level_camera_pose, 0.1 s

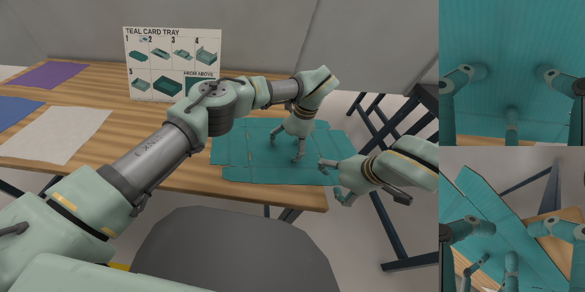R 335 443 263, 7 91 41, -93 21 -31, 44, tips 0 -30 133, 26 15 132, -26 15 132. L 240 462 400, -1 100 0, 80 1 60, 77, tips 0 45 147, 40 -22 147, -42 -25 146. Base. Head 10 48. Camera 1280, 0 75 66, 100 0 0
R584611316507591541407521469044t500500500i500500500m500500500 L560616350499600500580501560077t500500500i500500500m500500500 B500500500 E500500

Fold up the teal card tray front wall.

L560616350500600500580500560077i496502500m495501501
